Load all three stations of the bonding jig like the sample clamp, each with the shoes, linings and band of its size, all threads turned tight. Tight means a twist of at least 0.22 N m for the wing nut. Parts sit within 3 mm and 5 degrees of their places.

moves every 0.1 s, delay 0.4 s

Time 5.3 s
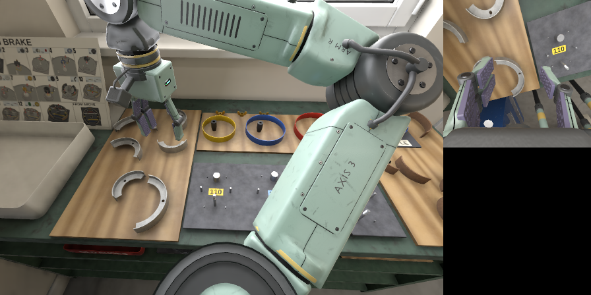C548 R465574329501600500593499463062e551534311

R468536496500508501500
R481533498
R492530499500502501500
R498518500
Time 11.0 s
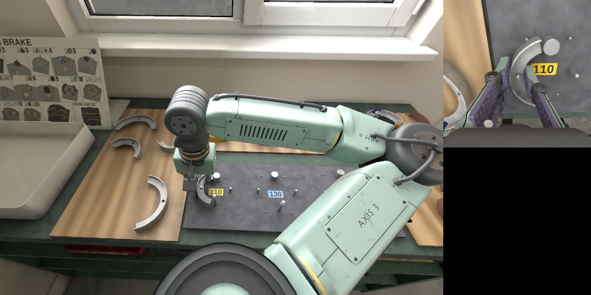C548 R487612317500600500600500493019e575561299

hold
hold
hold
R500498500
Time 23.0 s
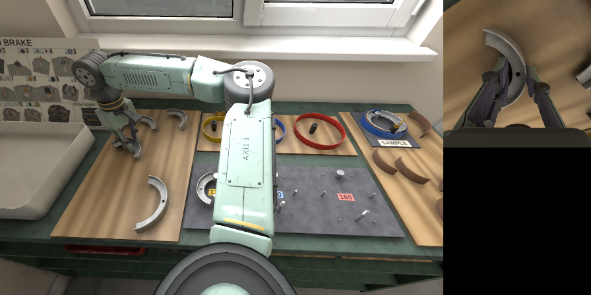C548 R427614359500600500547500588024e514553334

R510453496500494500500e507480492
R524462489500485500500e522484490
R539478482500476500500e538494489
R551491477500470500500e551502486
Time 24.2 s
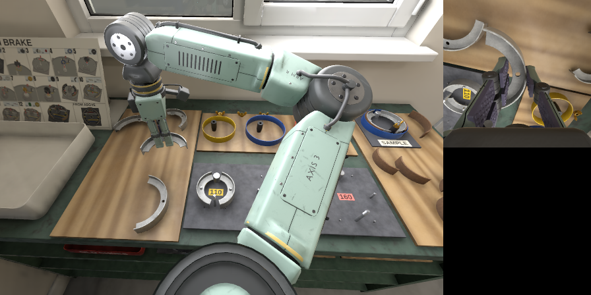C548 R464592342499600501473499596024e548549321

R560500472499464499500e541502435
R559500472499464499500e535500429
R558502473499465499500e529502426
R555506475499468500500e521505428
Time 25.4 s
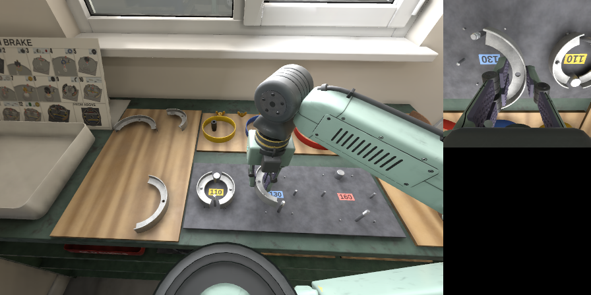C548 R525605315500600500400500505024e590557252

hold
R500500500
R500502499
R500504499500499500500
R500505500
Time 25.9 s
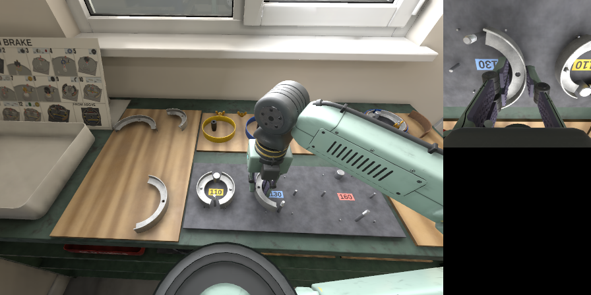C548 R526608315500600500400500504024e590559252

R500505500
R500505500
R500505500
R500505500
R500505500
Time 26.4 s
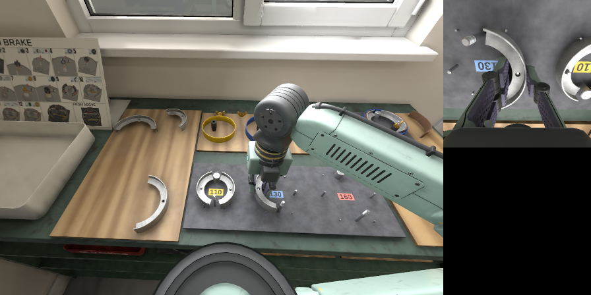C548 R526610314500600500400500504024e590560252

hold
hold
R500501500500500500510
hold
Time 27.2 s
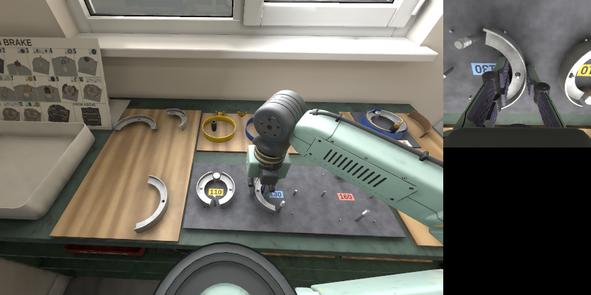C548 R526613314500600500400500504027e590562252

R500472500e496485501
R498464502500502500500e495479503
R493466510500509500506e493474512
R481476525500521500500e487465529
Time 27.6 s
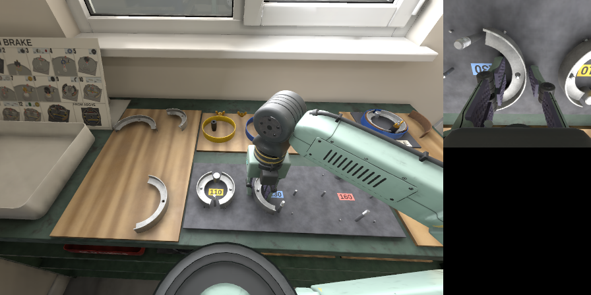C548 R526612314500600500400500504034e590561252

R470486538500533500500
R465495545500540500500e479476557
R462499549500544500500e478493566
R461501551501545501500e475505568
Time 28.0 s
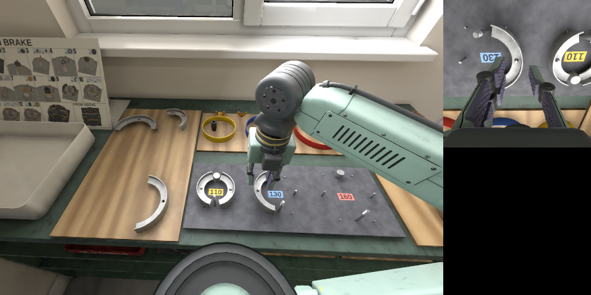C548 R523598318500600501401500513036e587549258

R460500551501545500500e471503562
R461500550501544500500e467505557
R460501551501545500500e463502552
R461502551501545500500e461506548
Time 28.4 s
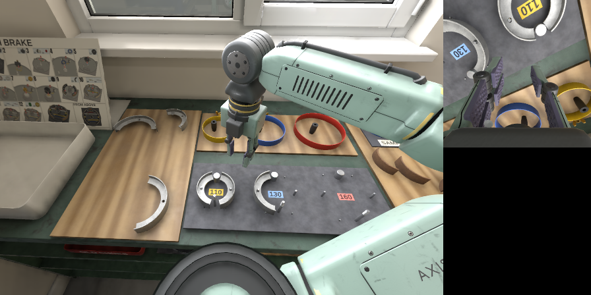C548 R511595334500600499420501559040e580543277

R461500551501545500500e457502544
R460501551501545500500e453497538
R462501550502544500500e451494532
R461501550502545500500e448497530
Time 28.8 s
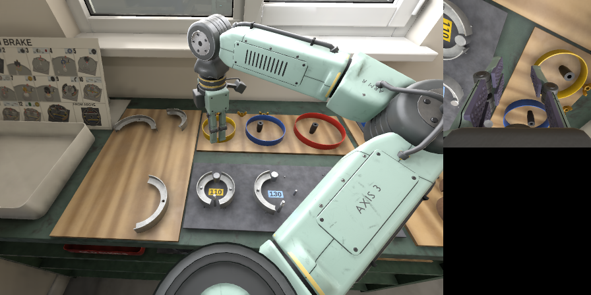C548 R494595355500600499472501596040e566544302

R463504548501542500500e448501527
R469511541501536500500e455506522
R479519529502525500500e470510515
R490525515502514500500e487512509
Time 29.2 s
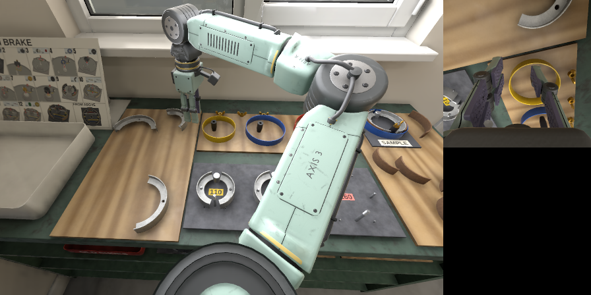C548 R475595379500600499543501590040e540543322

R497524506501505500500e498511505
R500515502
R500505500
hold
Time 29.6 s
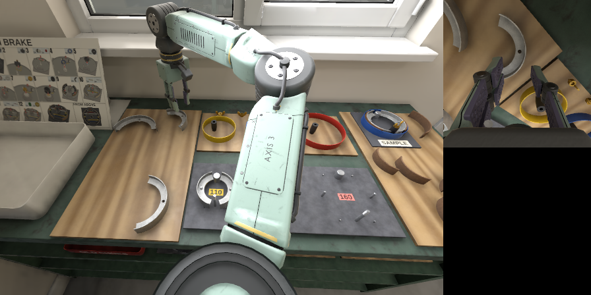C548 R463600394500600500579500561040e526546330

hold
R501509501
R501517501
R501521501
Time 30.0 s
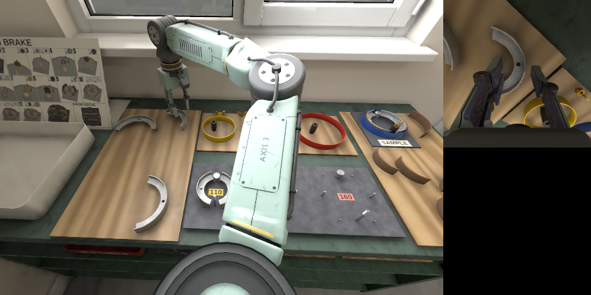C548 R463605395500600500580500560040e526548330

R500518500500500500460
R500511500
hold
hold
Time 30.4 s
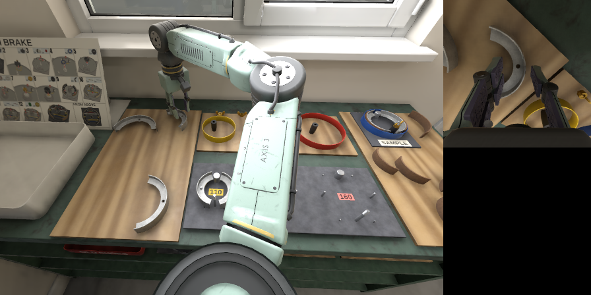C548 R463610395500600500580500560040e527551331

hold
hold
hold
hold
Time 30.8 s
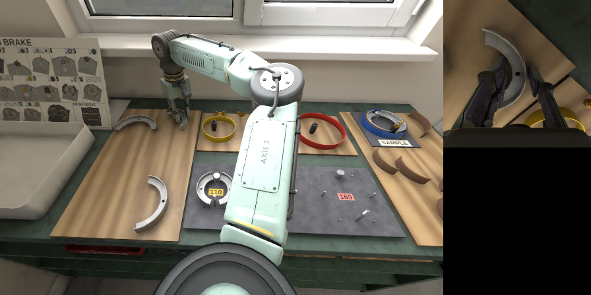C548 R464614395500600500580500560025e527553331

R500498500
R500490500e498492498
R500479500e497487497
R501463498e497482495
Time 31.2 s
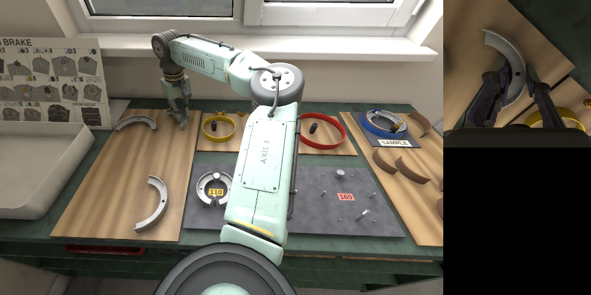C548 R464614395500600500580500560024e527553331

R505452495500501500500e499477492
R516458485500504500500e516484488
R529473474500507500500e535493484
R539488465499509500500
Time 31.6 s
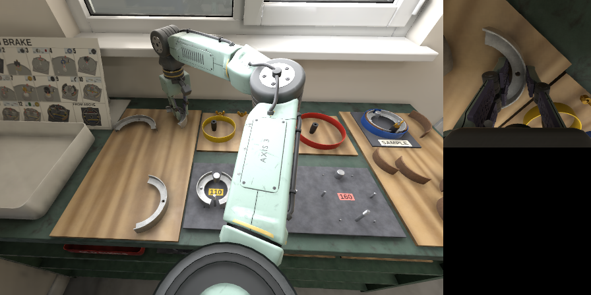C548 R464610395500600500580500560024e527550331

R545496459499510500500
R547500456499510500500e554506469
R549501454499511500500e553509465
R549501455498511500500e548505460
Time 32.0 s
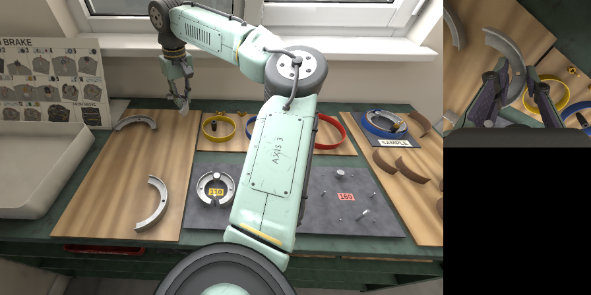C548 R472593387500600501584500554024e539542322

R549501455498511500500e544500454
R549501455499511500500e541501450
R549501455499511500500e538501445
R547501455499511500500
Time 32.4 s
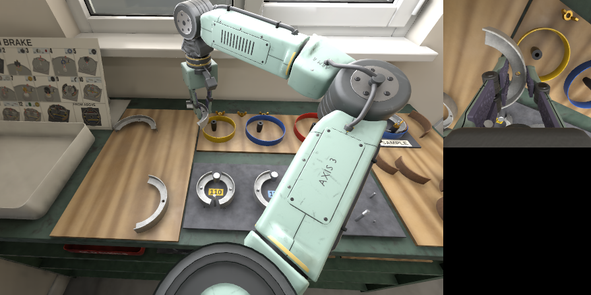C548 R492592369500600501591500540024e562544307

R547501455498511500500
R548501456498510500500e525507439
R549500455499511500500e518501432
R548500455499511500500e513502429
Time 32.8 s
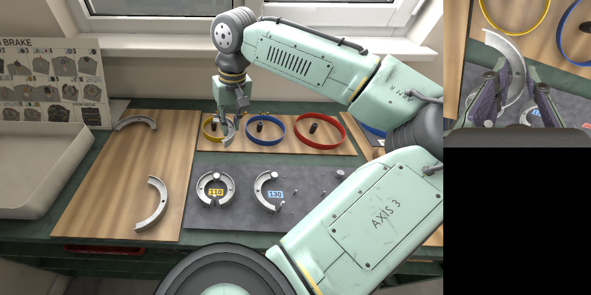C548 R510592352500600501596500527024e574544290

R547501455499511500500e508508433
R543505460499510499500e506514439
R538510464499509499500e502515447
R524521476499506500500e501517465
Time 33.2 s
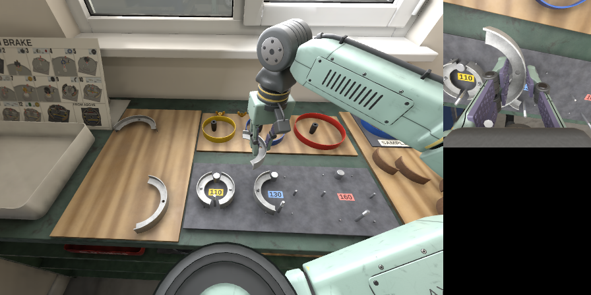C548 R530592334500600501599500512024e585546263

R510530488e502517483
R501533496
R498528499
R498517500
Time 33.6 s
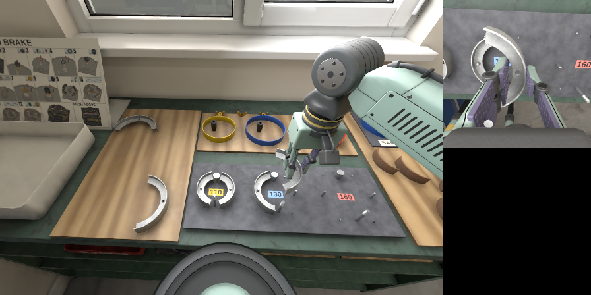C548 R548594317500600501600500497024e587551237

hold
hold
hold
R500501501500501500500
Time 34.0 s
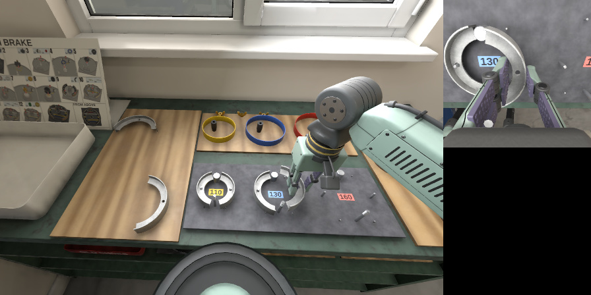C548 R550607313500600500600500495024e589558233

R501502501
R501503500
R501504500
R500505500
R500505500
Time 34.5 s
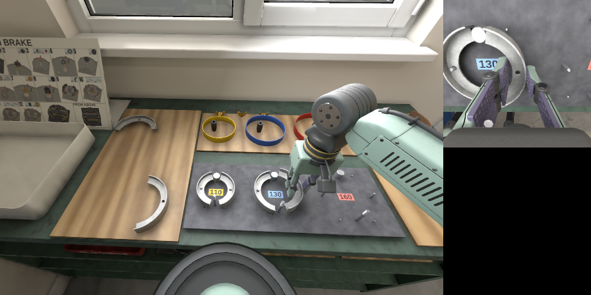C548 R550609314500600500600500495024e589559233

R500504500
R500504500
R500504500
hold
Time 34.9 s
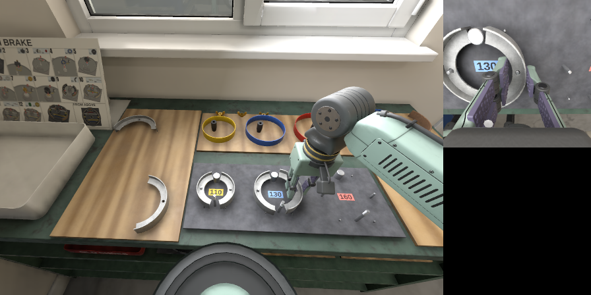C548 R550610314500600500600500495024e589560233

hold
R500501500500500500510
hold
hold
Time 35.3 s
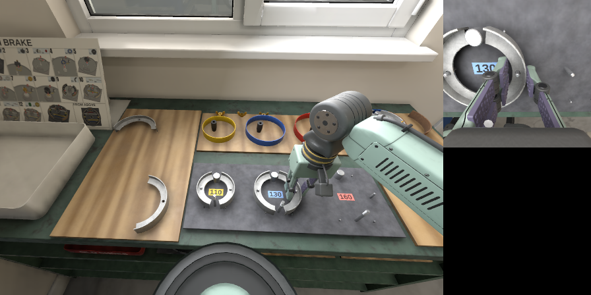C548 R550612314500600500600500495024e589561233

hold
hold
hold
R500498500
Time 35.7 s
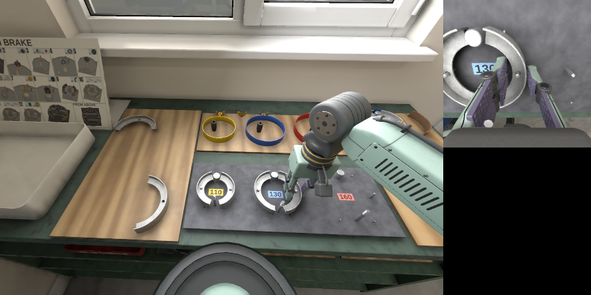C548 R550612314500600500600500495034e589561233

R500487500
R499475500e497485501
R497466502500501500500e496479504
R492465505500503500506e495477511
R476474515500508500500e496474525
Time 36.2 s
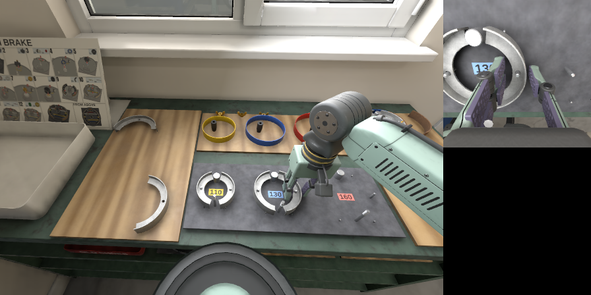C548 R550610313500600500600500495034e589560233

R460487525500514500500e494470541
R449495532500517500500
R446499533500518500500e492484563
R443500534500519500500e493501572
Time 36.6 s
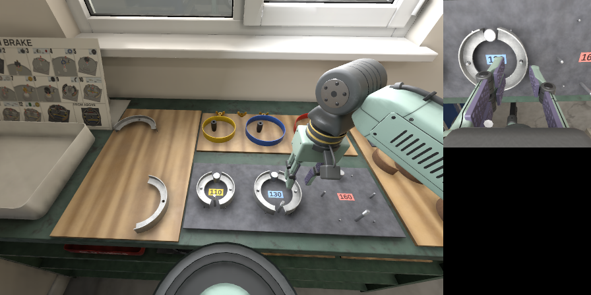C548 R545597316500600500599500489040e587551238

R443501534500520501500e486504573
R445501534501519501500e480505569
R444500534501519500500e473501566
R444501534501519500500e468504563
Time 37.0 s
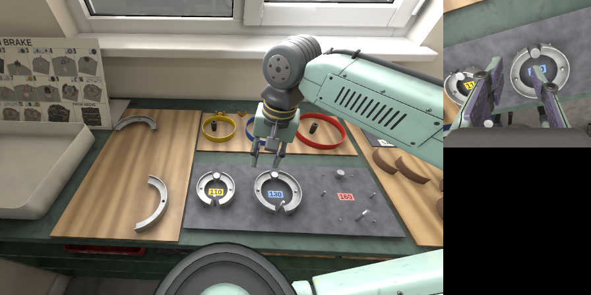C548 R523595330501600500593499464040e584543265

R443501534501520501500e462500558
R445501534501519501500e460505554
R446500534501518500500e457507550
R445501534501519500500e452501543
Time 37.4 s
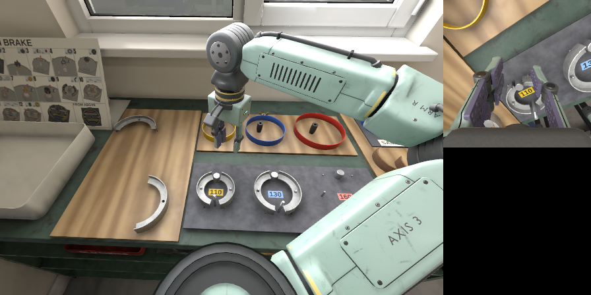C548 R502595343501600499581499442040e576543286

R443501534501519501500e448495537
R445501534501519501500e447495531
R444501535501519500500e442497529
R444501535501519500500e441500525
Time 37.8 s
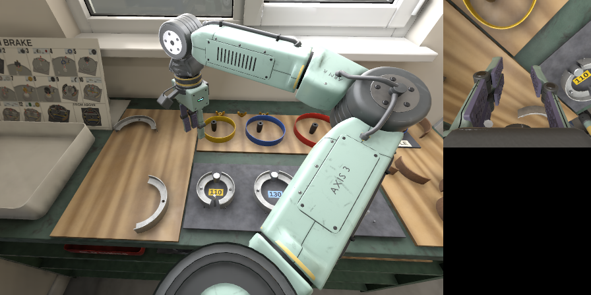C548 R476595359501600499559499419040e553544315

R445500534502519501500e441503521
R446501534502519501500e438506517
R446503534501518500500e433509513
R454509529501516500500e440512509
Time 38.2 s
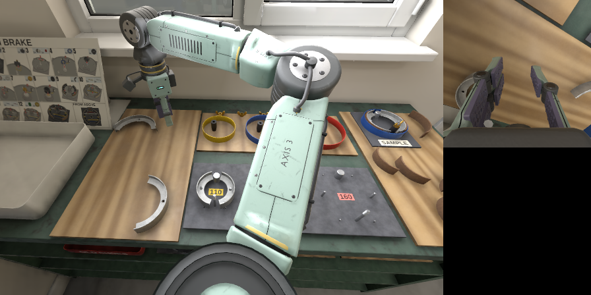C548 R452595373501600499535498406040e528543327

R463516523501513500500e452515505
R479524515502508500500e474515504
R492527507e495513504
R500519503e503508503
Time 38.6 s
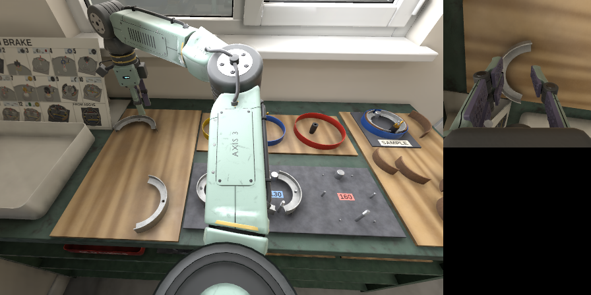C548 R430597387500600499509499400040e501547333

R500507501500500501500
hold
hold
R501508501
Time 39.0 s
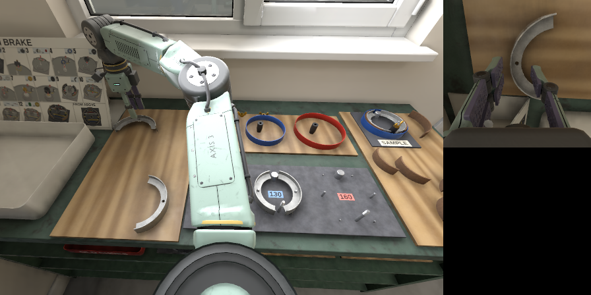C548 R424605390501600500502500400040e494551334

R501516501
R501521501
R500518501500500500460
R500510500
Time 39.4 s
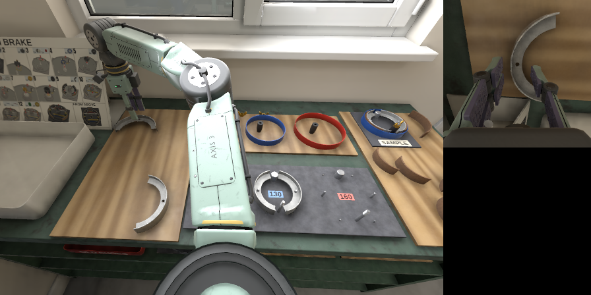C548 R424606391500600500502500400040e494552335

hold
hold
hold
hold
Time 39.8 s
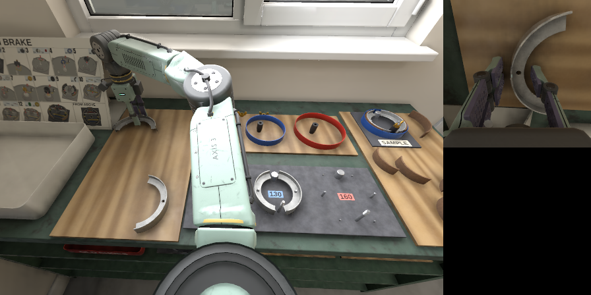C548 R424614391500600500502500400035e496556336

hold
hold
R500499500
R500490500
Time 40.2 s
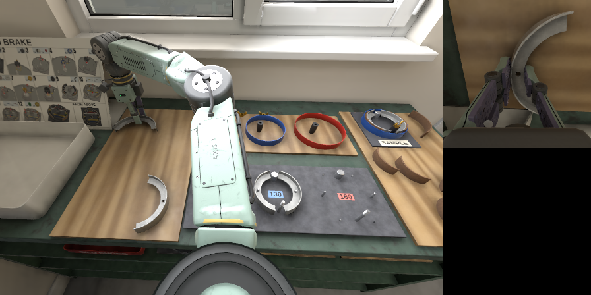C548 R424614391500600500502500400019e496556336

R501478500e497487497
R502461499500499500500e496479494
R507451496501498500500
R521458488500494500500
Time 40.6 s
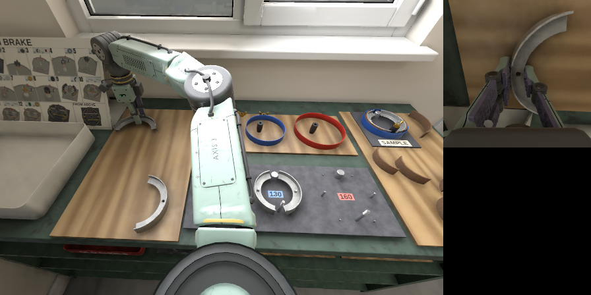C548 R424613391500600500502500400019e496556336

R537474481500489500500
R548489475499485500500e559486491
R555496470499484500500e565489487
R558500468499483499500e565493483
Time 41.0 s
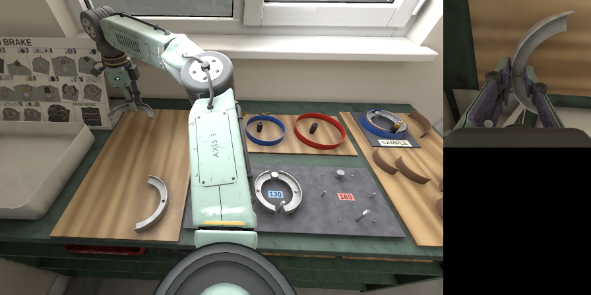C548 R426597390500600501505501400019e496549334

R558501468499482499500e563497479
R558501468498482500500e560500475
R559501468498482500500e558503472
R559501469499483499500e555505468
